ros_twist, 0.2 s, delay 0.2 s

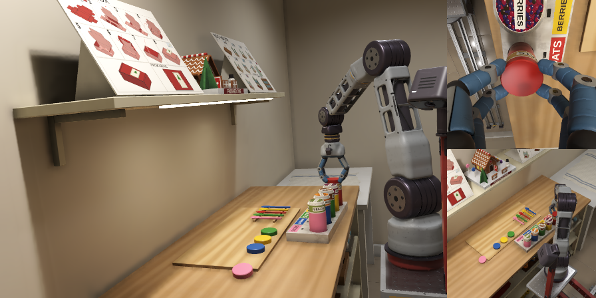R 575 -335 135, 1 0 -100, 100 -6 1, 37, tips 20 -25 145, 18 28 145, -18 27 146, -18 -26 145. Base. Camera 376 1289 467, 38 -92 -11, -93 -37 -9

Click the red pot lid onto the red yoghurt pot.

twist: {linear: {x: 0.000, y: 0.000, z: -0.006}, angular: {x: 0.00, y: 0.00, z: 0.00}}
gripper: {position: 0.022}
thumb: {thumb_x: 0.001, thumb_y: -0.016, thumb_z: 0.012}
index: {index_x: 0.000, index_y: 0.023, index_z: 0.018}
middle: {middle_x: 0.000, middle_y: 0.022, middle_z: 0.018}
ring: {ring_x: 0.000, ring_y: -0.022, ring_z: 0.017}
cmd_vel: {linear: {x: 0.000, y: 0.000}, angular: {z: 0.00}}
